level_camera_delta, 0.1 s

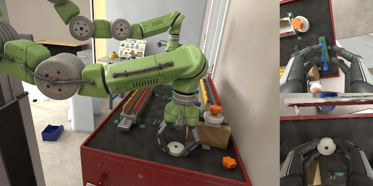R 126 338 429, 0 100 0, -97 0 26, 32, tips 20 -23 145, 18 25 145, -18 25 145, -18 -26 146. L 186 227 983, 0 100 -1, 45 1 89, 30, tips 19 23 146, 18 -23 146, -18 -23 146, -18 23 147. Base. Camera 1315, 2 37 93, 100 -5 0

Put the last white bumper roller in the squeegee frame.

R499491500500500500485t499529486i500457477m500458477r500544476 L500500500500500500499t500500500i500500500m500500500r500500500 B500500500
